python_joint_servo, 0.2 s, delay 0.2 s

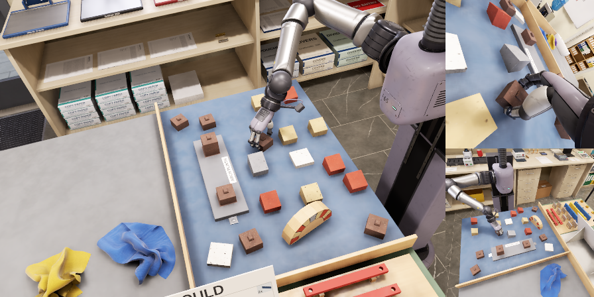R joints 115 63 44 125 -125 -36 51, 453 -138 20, -1 0 -100, 89 46 0, 43, tips 13 11 104, 20 66 105, 5 66 105, -8 33 50. Torso joints 748. Base. Camera 699 636 868, -10 -68 -73, -96 25 -10
arm.servo_j([2.007, 1.106, 0.771, 2.173, -2.176, -0.625, 0.886])
arm.gripper.move(0.043)
arm.move_thumb(0.013, 0.011, 0.104)
arm.move_index(0.020, 0.066, 0.105)
arm.move_middle(0.005, 0.066, 0.105)
arm.move_ring(-0.008, 0.033, 0.050)
torso.move(0.748)
base.move(0.000, 0.000, 0.000)

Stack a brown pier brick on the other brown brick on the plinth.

arm.servo_j([2.136, 1.128, 0.784, 2.212, -2.017, -0.708, 0.819])
arm.gripper.move(0.028)
arm.move_thumb(0.014, 0.033, 0.099)
arm.move_index(0.019, 0.054, 0.103)
arm.move_middle(0.005, 0.057, 0.103)
arm.move_ring(-0.008, 0.034, 0.047)
